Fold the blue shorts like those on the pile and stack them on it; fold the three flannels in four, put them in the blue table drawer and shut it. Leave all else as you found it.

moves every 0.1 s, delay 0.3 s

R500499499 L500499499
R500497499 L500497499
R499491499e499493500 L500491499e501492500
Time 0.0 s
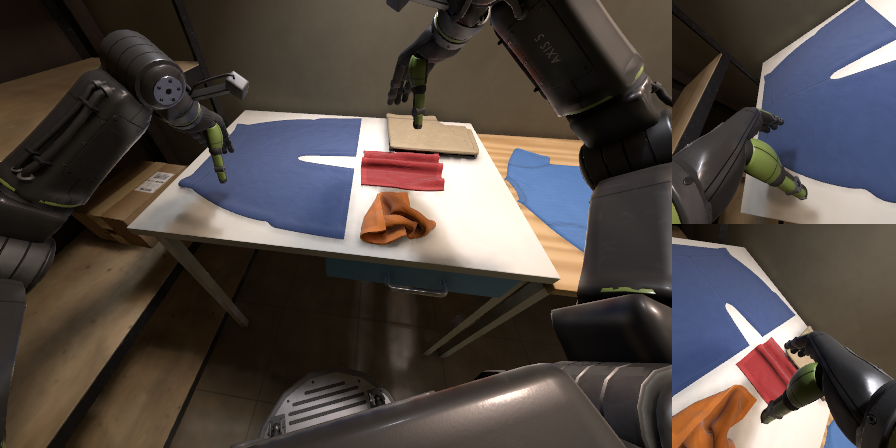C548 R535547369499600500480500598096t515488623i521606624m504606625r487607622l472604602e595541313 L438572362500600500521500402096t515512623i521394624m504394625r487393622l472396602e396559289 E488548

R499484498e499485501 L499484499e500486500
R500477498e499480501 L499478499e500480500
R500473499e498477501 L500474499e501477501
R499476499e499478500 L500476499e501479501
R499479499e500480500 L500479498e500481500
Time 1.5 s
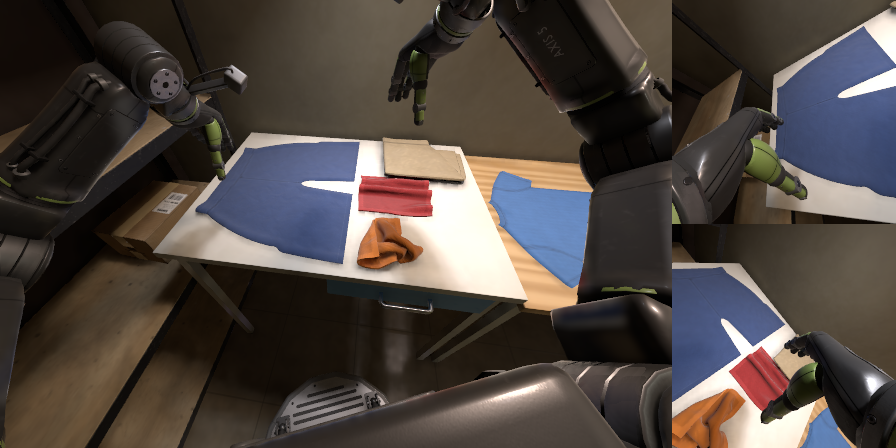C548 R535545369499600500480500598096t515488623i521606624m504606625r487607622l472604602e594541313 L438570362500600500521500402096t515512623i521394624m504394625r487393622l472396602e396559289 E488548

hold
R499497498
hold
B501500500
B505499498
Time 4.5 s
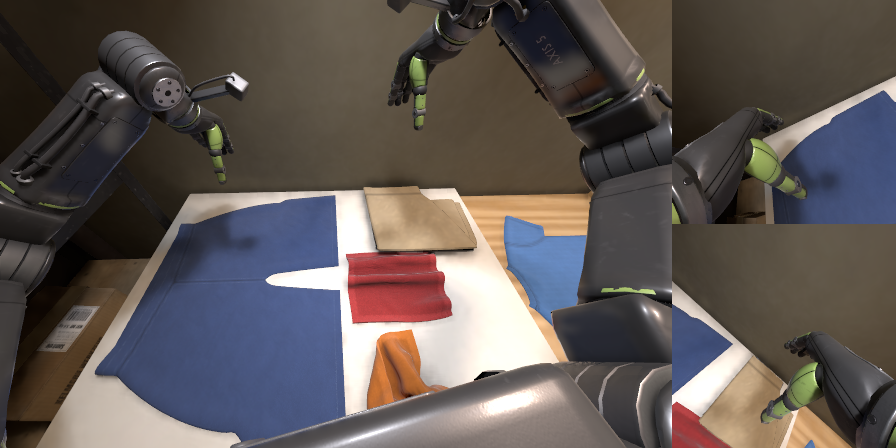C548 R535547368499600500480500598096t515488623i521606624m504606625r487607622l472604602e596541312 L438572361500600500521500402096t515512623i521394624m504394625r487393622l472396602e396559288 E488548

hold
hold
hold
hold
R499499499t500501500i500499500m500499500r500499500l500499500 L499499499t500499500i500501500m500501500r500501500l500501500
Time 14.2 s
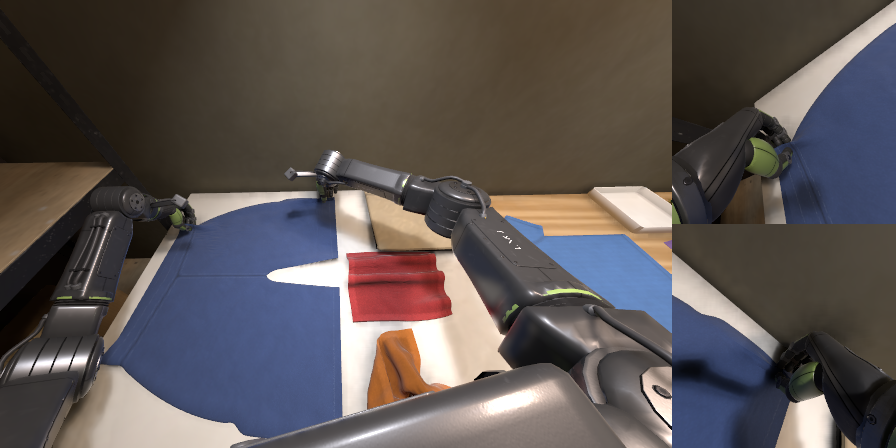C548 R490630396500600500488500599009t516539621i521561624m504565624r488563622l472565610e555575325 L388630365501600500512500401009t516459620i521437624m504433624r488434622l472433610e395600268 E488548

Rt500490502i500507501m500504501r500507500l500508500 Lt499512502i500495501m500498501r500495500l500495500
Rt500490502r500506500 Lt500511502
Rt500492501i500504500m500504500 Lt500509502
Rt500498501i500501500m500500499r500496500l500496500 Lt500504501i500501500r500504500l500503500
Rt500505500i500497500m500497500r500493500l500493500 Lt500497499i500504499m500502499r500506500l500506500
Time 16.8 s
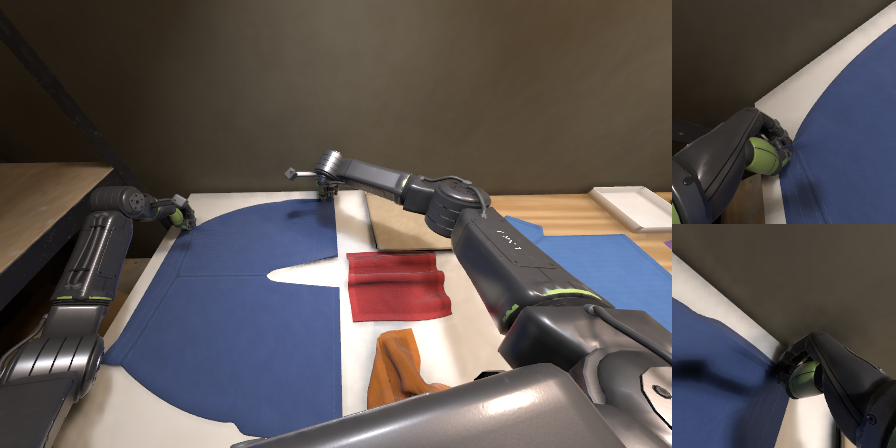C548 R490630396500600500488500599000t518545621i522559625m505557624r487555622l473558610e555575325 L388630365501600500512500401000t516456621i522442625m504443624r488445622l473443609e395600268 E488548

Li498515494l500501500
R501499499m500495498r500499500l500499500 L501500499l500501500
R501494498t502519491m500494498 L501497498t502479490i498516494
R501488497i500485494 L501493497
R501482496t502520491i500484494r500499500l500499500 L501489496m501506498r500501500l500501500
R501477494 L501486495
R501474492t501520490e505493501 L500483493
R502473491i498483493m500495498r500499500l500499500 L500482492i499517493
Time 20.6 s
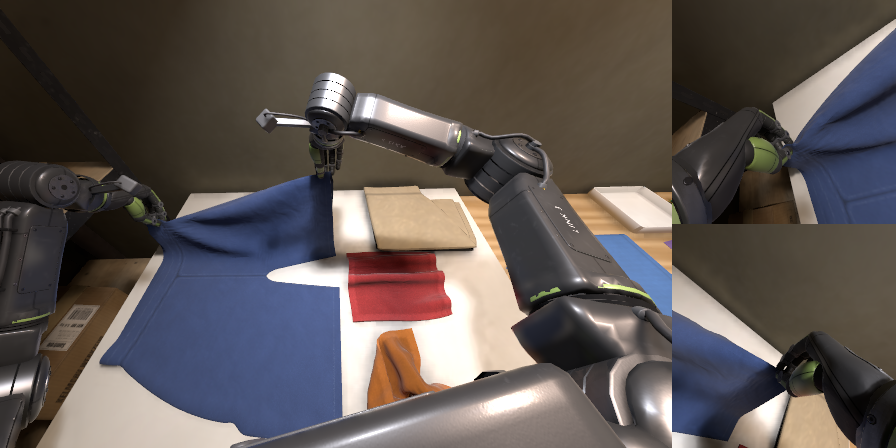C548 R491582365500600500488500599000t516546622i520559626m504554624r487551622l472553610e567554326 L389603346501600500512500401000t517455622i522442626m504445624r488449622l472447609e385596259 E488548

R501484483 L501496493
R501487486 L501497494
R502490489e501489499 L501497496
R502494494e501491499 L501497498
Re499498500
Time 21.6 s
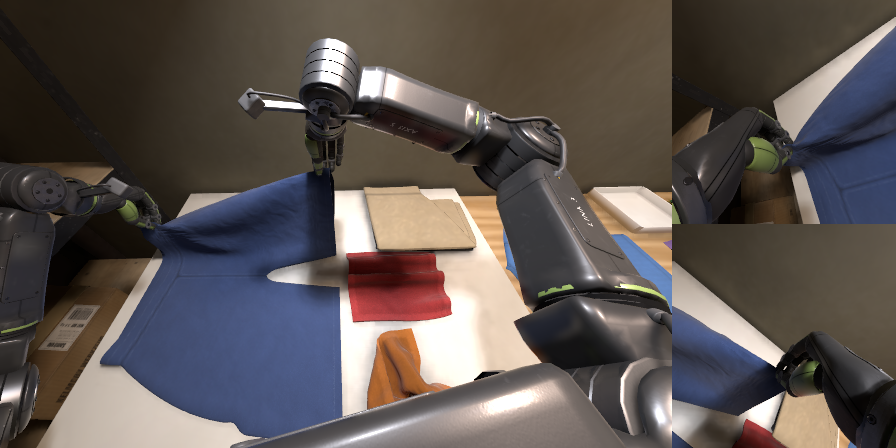C548 R491572355500600500488500599000t517546622i520559626m504554624r487551622l472553610e567548326 L389602342501600500512500401000t517455622i522442626m504445624r488449622l472447609e384596256 E488548

B499500500
B491502500
B476505500
B462507499
B451509499
L501496495501500501500 B446511499
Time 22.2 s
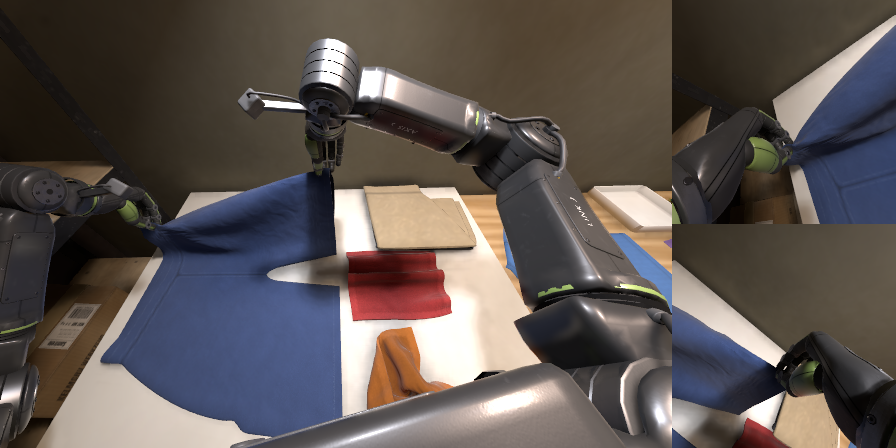C549 R491573354500600499488501599000t517546622i520559626m504554624r487551622l472553610e567548325 L389602341501600499512499401000t517455622i522442626m504445624r488449622l472447609e384596255 E488548

B447511500
B453509500
B463507500
B477505499
B491502499
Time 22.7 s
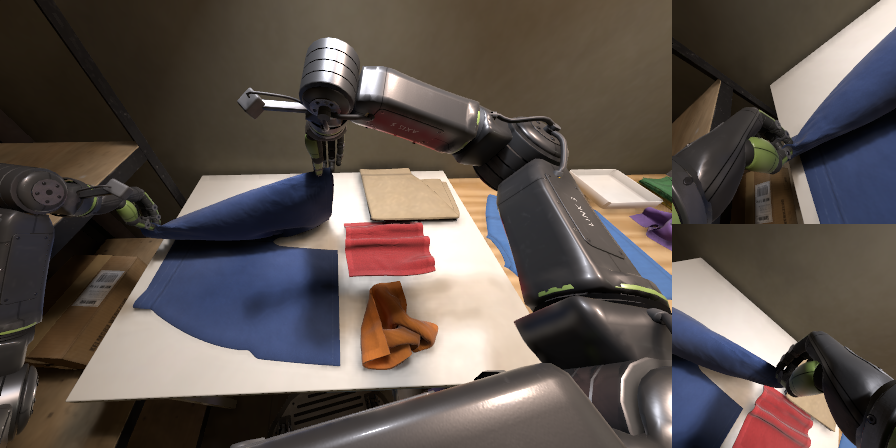C548 R491572355500600500488500599000t517546622i520559626m504554624r487551622l472553610e568548330 L389601342500600500512500401000t517455622i522442626m504445624r488449622l472447609e384596260 E488548

hold
hold
hold
hold
hold
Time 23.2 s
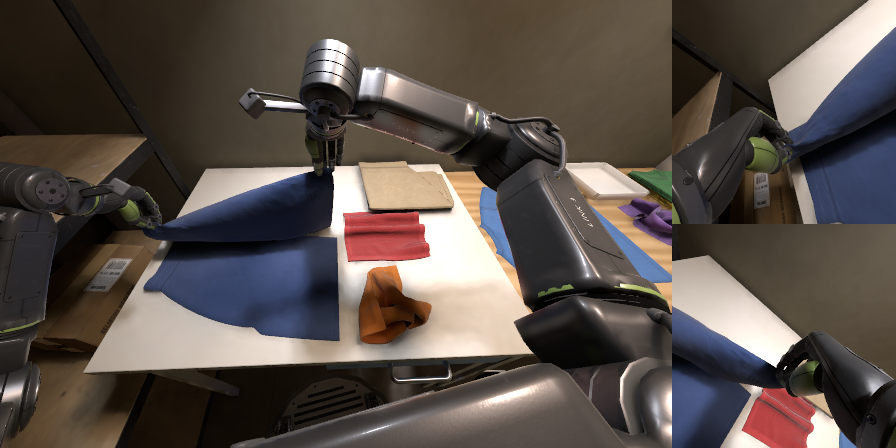C548 R491573355500600500488500599000t517546622i520559626m504554624r487551622l472553610e568548326 L389602343500600500512500401000t517455622i522442626m504445624r488449622l472447609e384596257 E488548

hold
hold
hold
hold
hold
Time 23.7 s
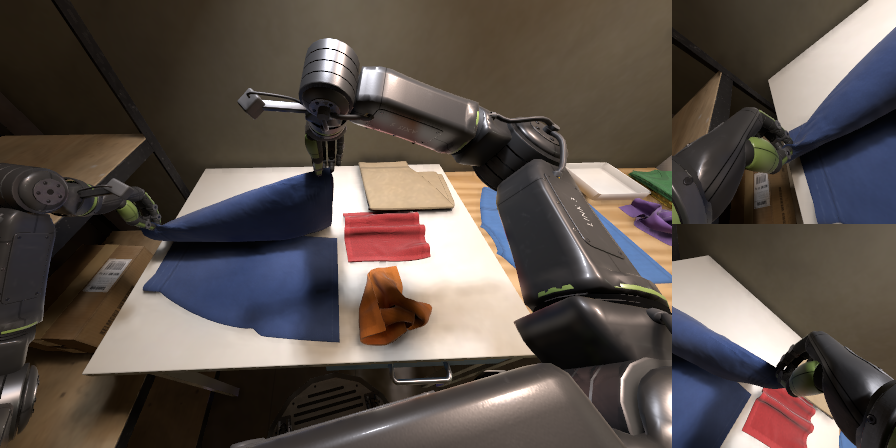C548 R491572355500600500488500599000t517546622i520559626m504554624r487551622l472553610e567548326 L389602342500600500512500401000t517455622i522442626m504445624r488449622l472447609e384596256 E488548

hold
hold
hold
hold
hold
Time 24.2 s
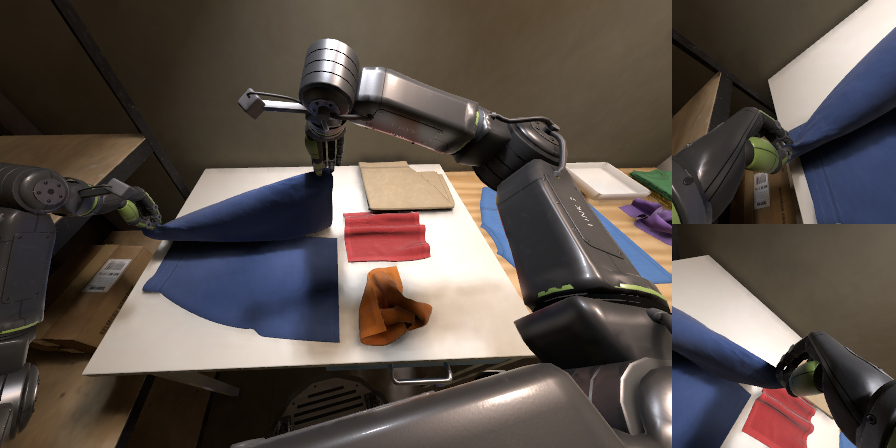C548 R491572355500600500488500599000t517546622i520559626m504554624r487551622l472553610e567548326 L389602342500600500512500401000t517455622i522442626m504445624r488449622l472447609e384596256 E488548

hold
hold
hold
hold
hold
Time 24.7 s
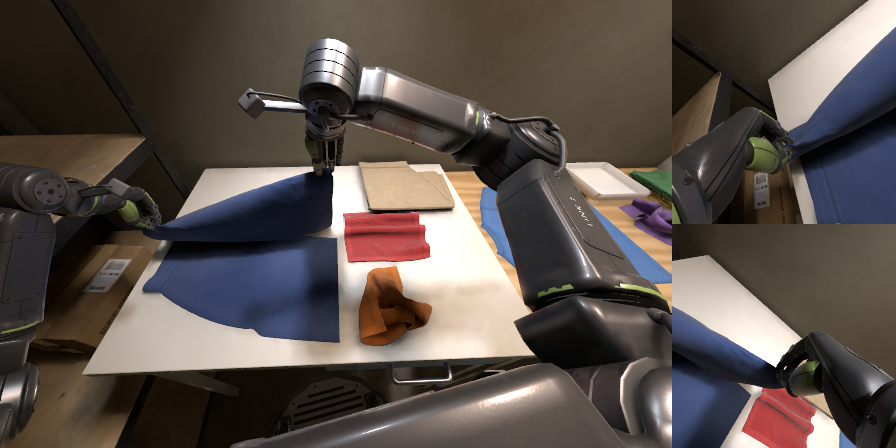C548 R491572355500600500488500599000t517546622i520559626m504554624r487551622l472553610e567548326 L389602342500600500512500401000t517455622i522442626m504445624r488449622l472447609e384596256 E488548

hold
hold
hold
hold
hold
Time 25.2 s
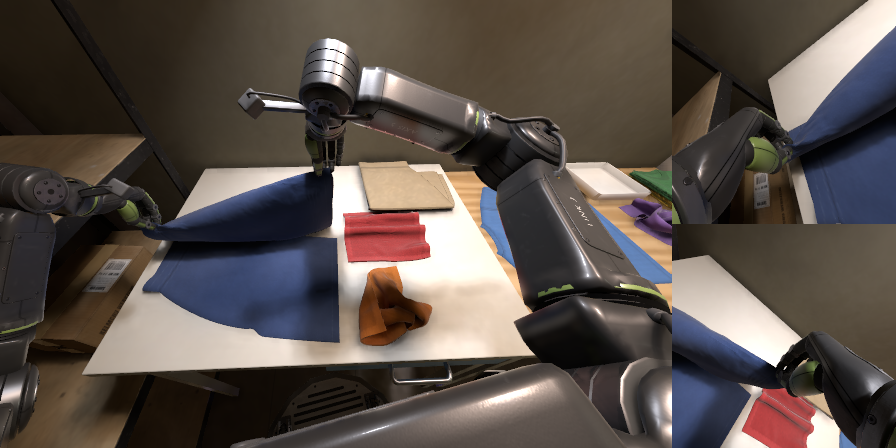C548 R491572355500600500488500599000t517546622i520559626m504554624r487551622l472553610e567548326 L389602342500600500512500401000t517455622i522442626m504445624r488449622l472447609e384596256 E488548

hold
hold
hold
hold
hold
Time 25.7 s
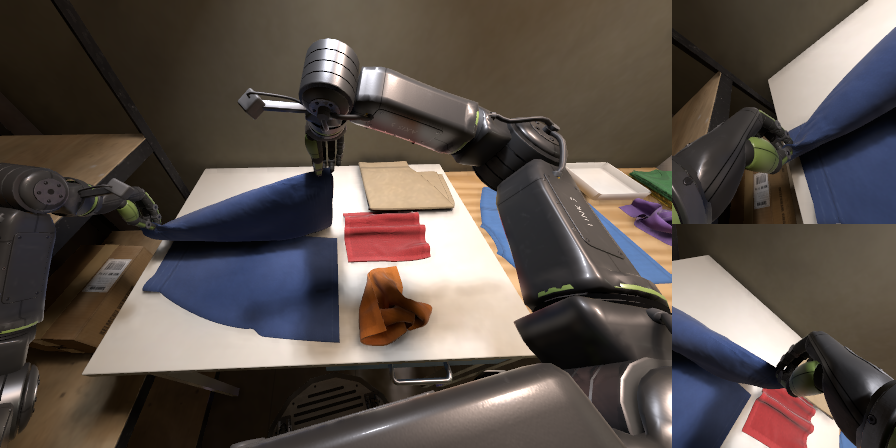C548 R491572355500600500488500599000t517546622i520559626m504554624r487551622l472553610e567548326 L389602342500600500512500401000t517455622i522442626m504445624r488449622l472447609e384596256 E488548

R501499501 L501498501 B499500500
R501499503 L501499502 B497500500
R501499503 L501499503 B495501500
R501498504 L501498504 B494501500
R500498506 L500498506 B493501500
R500499508 L500499508 B492501500
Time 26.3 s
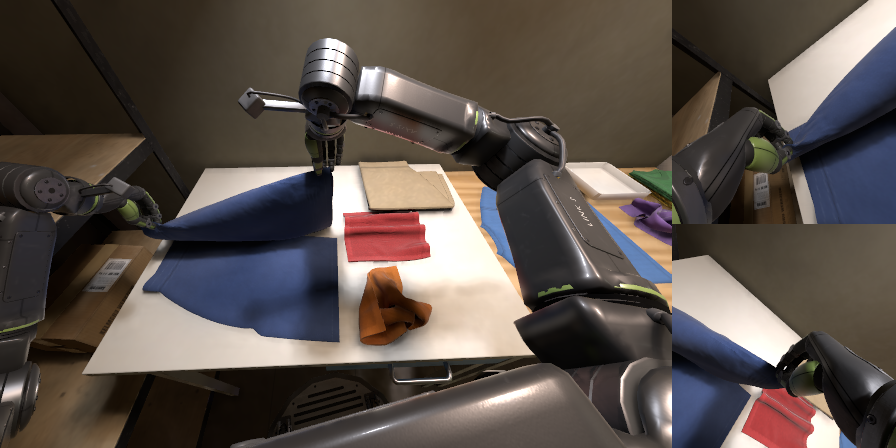C548 R491573356500600500488500599000t517546622i520559626m504554624r487551622l472553610e567548325 L389602343500600500512500401000t517455622i522442626m504445624r488449622l472447609e385596256 E488548

R501499509 L501498510 B490502500
R501499510 L500498510 B489502500
R500498510 L500498510 B488501499
R500498511 L500498511 B488501499
R501499513 L501499513 B487502500
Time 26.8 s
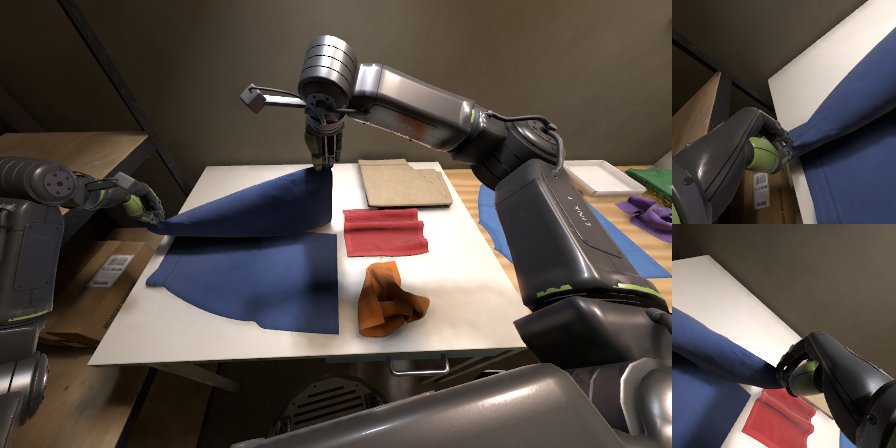C548 R491573360500600500488500599000t517546622i520559626m504554624r487551622l472553610e567548326 L389602347500600500512500401000t517455622i522442626m504445624r488449622l472447609e386595260 E488548

R500499514 L500498514 B486502500
R499499514 L499499514 B485502500
R500498514 L500498514 B484503500
R500498515 L500498514 B484503500
R500499515 L500498515 B484502499
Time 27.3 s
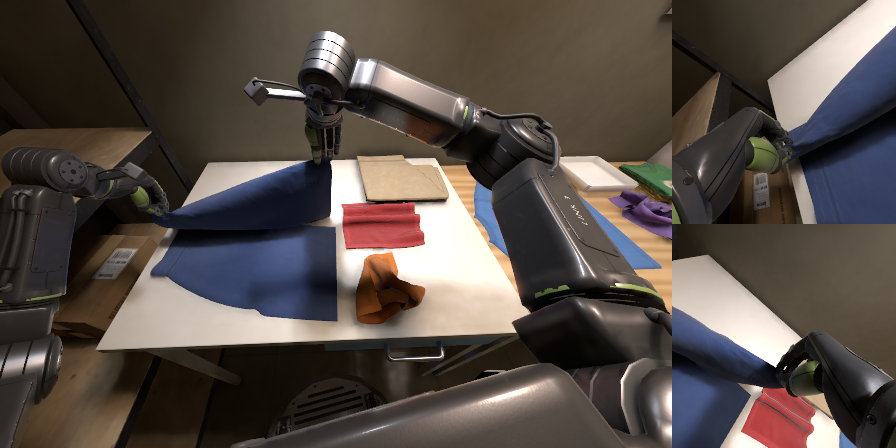C548 R490573367500600500488500599000t517546622i520559626m504554624r487551622l472553610e565548326 L388602354500600500512500401000t517455622i522442626m504445624r488449622l472447609e388593266 E488548

R500499515 L499498516 B484502499
R501499516 L500499516 B484502500
R500498515 L500498515 B484502500
R499498515 L500498515 B484503500
R499498514 L500498514 B484503499
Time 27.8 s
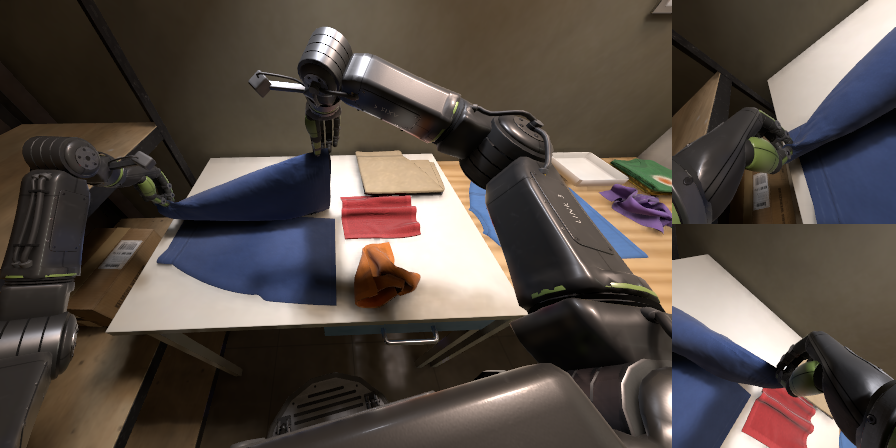C548 R489573376500600499488501599000t517546622i520559626m504554624r487551622l472553610e562547326 L388602363500600500512500401000t517455622i522442626m504445624r488449622l472447609e391590273 E488548

R500499514 L499499514 B485502500
R500499514 L500499513 B485502500
R500499514 L501498513 B486502500
R500499512 L501498512 B487502499
R500499511 L500498511 B488502500
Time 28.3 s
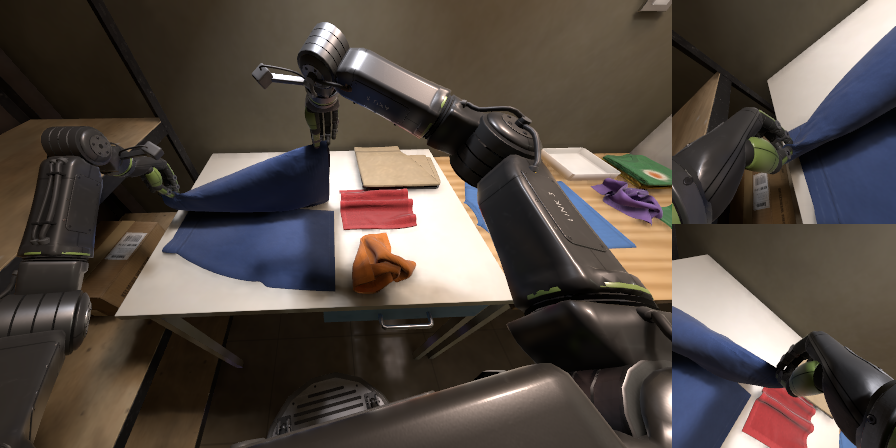C548 R489572384500600500488500599000t517546622i520559626m504554624r487551622l472553610e558547327 L387602372500600500512500401000t517455622i522442626m504445624r488449622l472447609e395585280 E488548

R500499510 L500498510 B489502500
R500498509 L500498509 B490501500
R501498508 L500499508 B491501500
R501499506 L501498507 B492501500
R501499505 L501498505 B493501499
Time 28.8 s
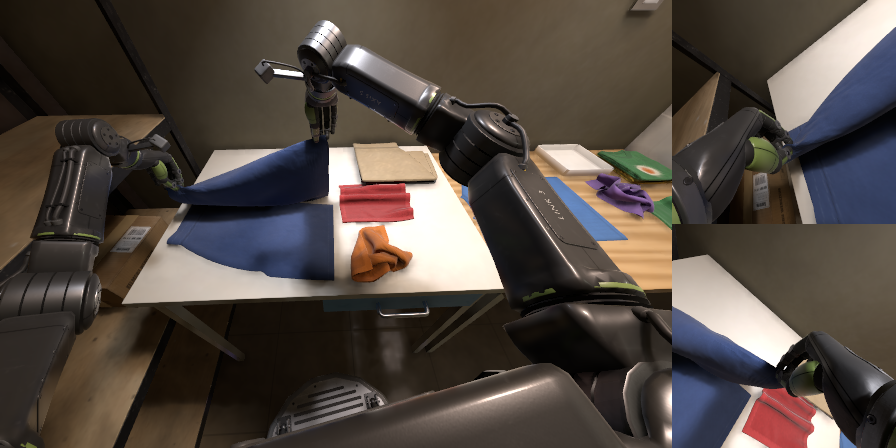C548 R488573392500600500488500599000t517546622i520559626m504554624r487551622l472553610e553546327 L386602379500600500512500401000t517455622i522442626m504445624r488449622l472447609e399580285 E488548

R501499504 L500499504 B495501499
R501499503 L501498503 B496501500
hold
R501499500
hold
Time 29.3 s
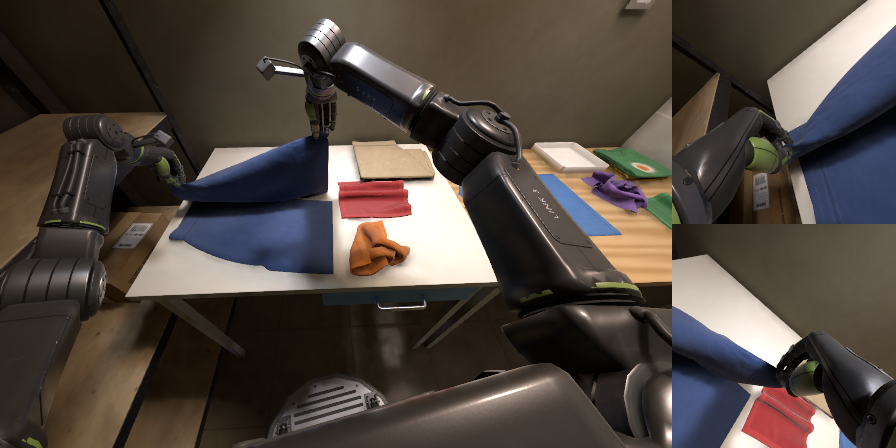C548 R488572396500600500488500599000t517546622i520559626m504554624r487551622l472553610e550545327 L386602383500600500512500401000t517455622i522442626m504445624r488449622l472447609e401576288 E488548

L501499499
hold
hold
hold
hold
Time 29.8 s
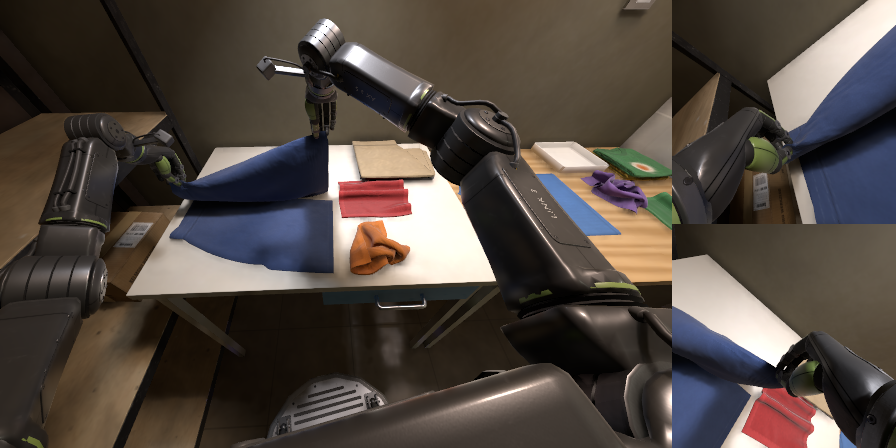C548 R488573396500600500488500599000t517546622i520559626m504554624r487551622l472553610e550545327 L386602383500600500512500401000t517455622i522442626m504445624r488449622l472447609e402576288 E488548

R501499499
hold
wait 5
R501500493501500500500 L501500497501500500500
R502501487 L501501495502500500500
R502503483502500500500 L501502493503500500500
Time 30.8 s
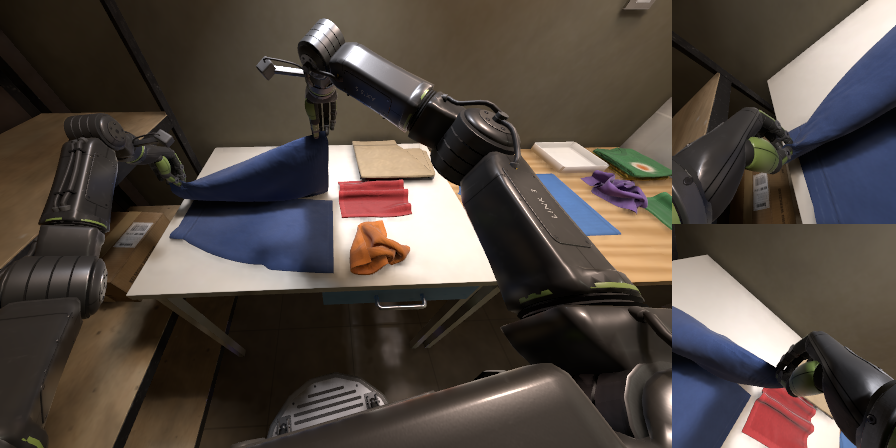C548 R488573396500600500488500599000t517546622i520559626m504554624r487551622l472553610e550545327 L386602383500600500512500401000t517455622i522442626m504445624r488449622l472447609e402577288 E488548

R502504481 L501501493503501501500
R502505478502501501500 L501503492503501501500
R502506476503501501500 L501504491504500500500
R502508474503500500500 L501505490504500500500
R501510473503500500500 L500505490505501501500
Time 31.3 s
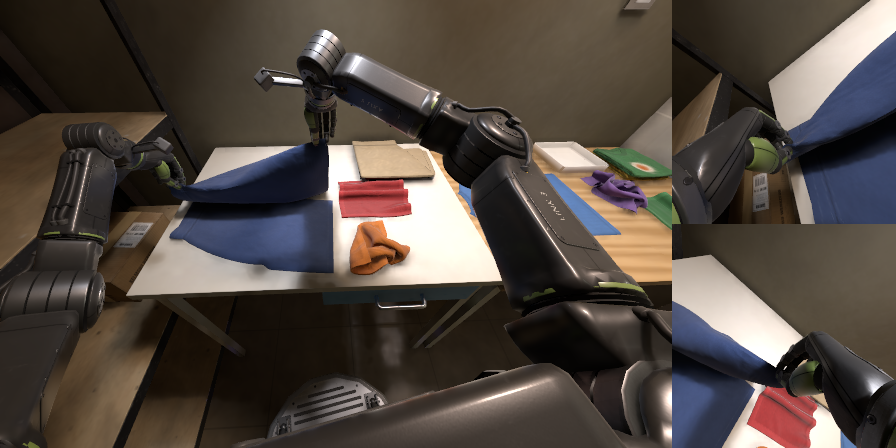C548 R488575389500600503488497599000t517546622i520559626m504554624r487551622l472553610e556547327 L386603381499600504511505401000t517455622i522442626m504445624r488449622l472447609e399581285 E488548

R501511472503500500500 L500506490505501501500
R502513471503501501500 L500507490505501500500
R502515470503501501500 L501508490506501500500
R502517470503501500500 L501508489506501501500
R501520470503501500500 L501508489506501501500
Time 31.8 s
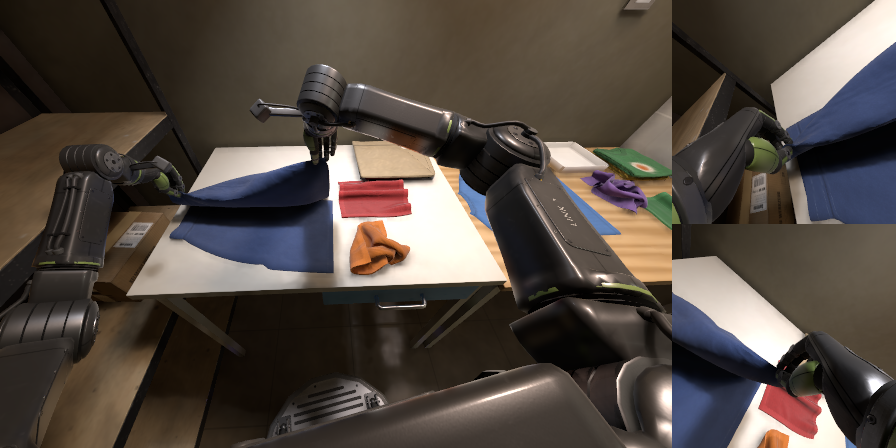C548 R488580375499600510489490599000t517546622i519559626m504554624r487551622l472553610e564551326 L386607376498599513510513401000t517455622i522442626m504445624r488449622l472447609e396590277 E488548

R501523471504501500500 L501509490506500500500
R501524472504501500500e500519499 L501510490506500500500
R502526472503501500500e498520499 L501510491506500500500
R501526474503501501500e497513499 L500509491506500501500
R501527476503501500500e498502501 L501511491506501501500
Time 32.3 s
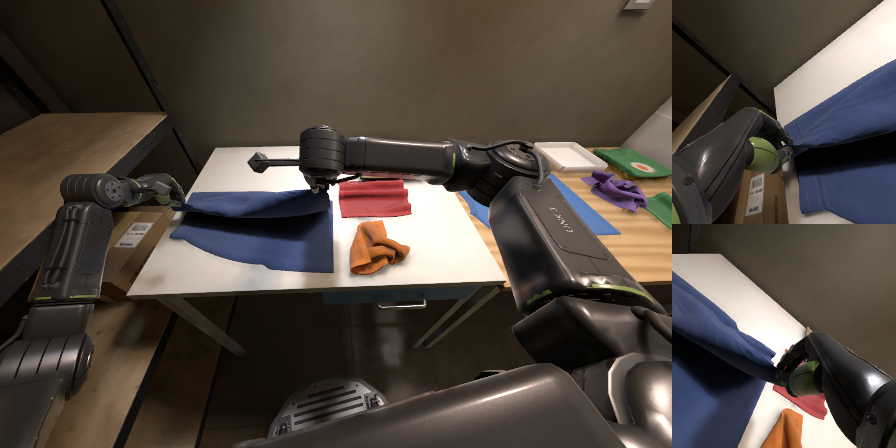C548 R488592359499599517491483598000t516546622i519559626m504554624r487551622l472553610e568556326 L386613372498597524509524403000t517455622i522442626m504445624r488449622l472447609e393599267 E488548

R501524478503501500500e495493502 L501508492506501501500
R501525480503501500500e490492502 L501510492505500500500
R501524482502501500500e487491502 L500508493505500500500
R501523484502501500500e485492502 L501509493505500500500
R502522486502501500500e486493502 L501508494505500501500
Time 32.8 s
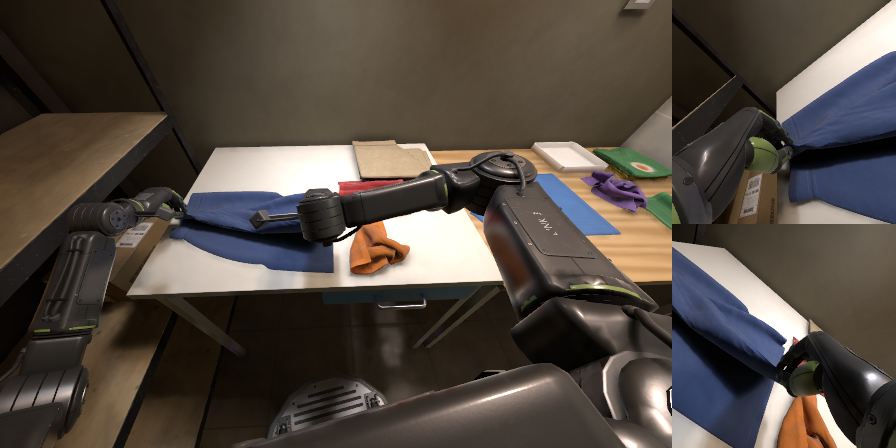C548 R488608346499597524494476597000t516546622i519559626m504554624r487551622l472553610e565560326 L386619368497593536507536407000t517455622i523442626m504445624r488449622l472447609e393607256 E488548

R501520487502501500500e486496502 L501507494504500501500
R501519489e485497501 L501506495504500500500
R501516491501501500500e485495501 L501505496504500500500
R501514493501501500500e488497501 L502505497
R501511494501501500500e489501500 L501504497502500501500
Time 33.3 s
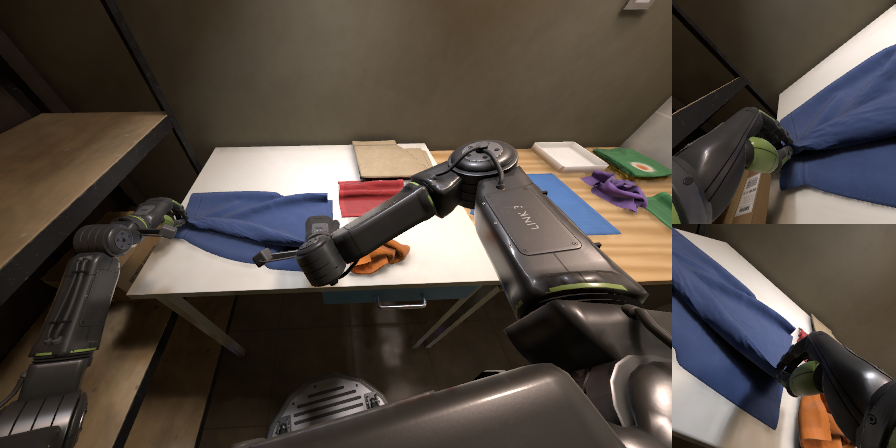C548 R488621339499596528495472596000t516546622i519559626m504554624r487551622l472553610e557557328 L386624365497590544507544411000t517455622i523442626m504445624r488449622l472447609e394611249 E488548

R501506496e494502500
Re498501500
hold
hold
hold
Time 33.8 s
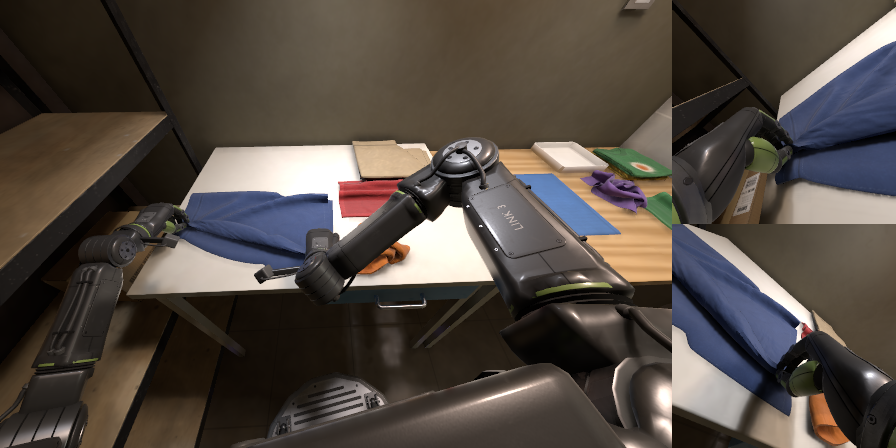C548 R488625337499596529497471596000t516546622i519559626m504554624r487551622l472553610e553556328 L386625364496588547507547412000t517455622i523442626m504445624r488449622l472447609e395612247 E488548

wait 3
R502499498502500501500 L501499498501500500500
R502499496503500501500 L501499497503500500500
R501500493503500500500e493501500 L501499495505500500500
R501500492504500500500e488496500 L501499494505500501500
R501501491505500500500t502520490e484497499 L500500493506500501500
